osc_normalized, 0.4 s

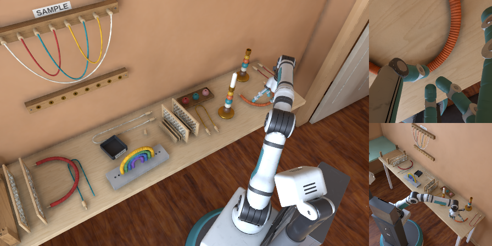R 284 -619 56, 4 -8 -100, -94 32 -7, 17, tips 0 -16 144, 98 -31 141, 9 13 145, -10 15 145, -98 -32 141. Base. Camera 45 561 1178, 35 -52 -78, -80 -60 4

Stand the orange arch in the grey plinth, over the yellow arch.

[-0.003, 0.006, -0.023, 0.025, 0.013, 0.000, 0.78, 0.000, 0.000, 0.000, 0.000, 0.000, 0.000, 0.000, 0.000, 0.000, 0.002, -0.006, -0.001, 0.000, 0.000, 0.000, 0.000, 0.000, 0.000]
